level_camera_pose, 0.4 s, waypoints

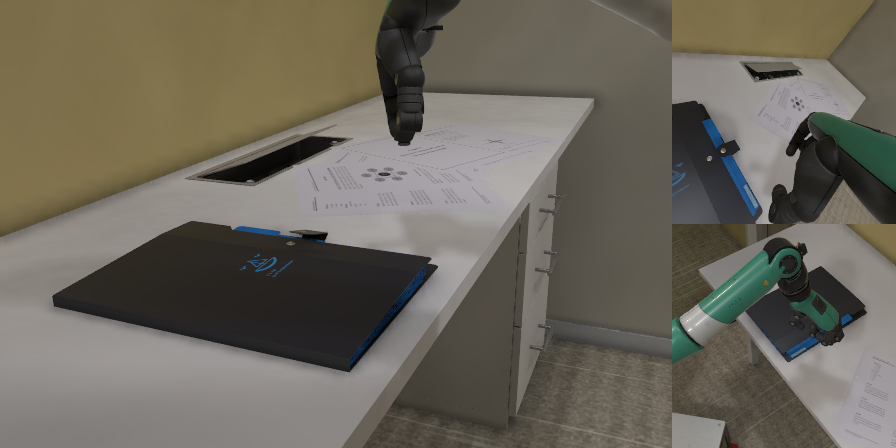R 71 154 756, 1 99 -15, -1 15 99, 32, tips 24 22 141, 24 94 140, 8 54 93. Camera 1042, -1 32 95, 100 3 0
R518539439501599485499515599032t500500500i500500500m500500500

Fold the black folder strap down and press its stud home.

R505547441499598478515522597033t500500497i500501499m500500501
